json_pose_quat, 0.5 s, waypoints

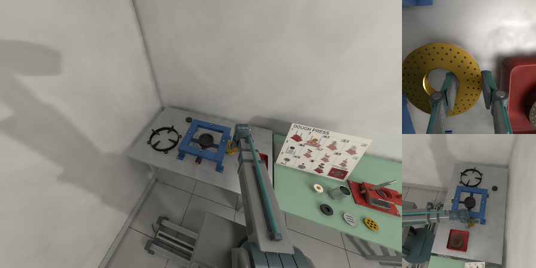R 618 142 50, 12 -1 -99, -1 -100 1, 33. Base. Camera 29 195 837, 62 21 -76, 33 -95 0
{"arm": {"position": [0.618, 0.142, 0.050], "rotation": [0.006, 0.998, -0.007, 0.061], "gripper": 0.033}, "base": [0.000, 0.000, 0.000]}

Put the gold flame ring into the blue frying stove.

{"arm": {"position": [0.618, 0.112, 0.077], "rotation": [-0.001, 0.998, -0.030, 0.061], "gripper": 0.000}}
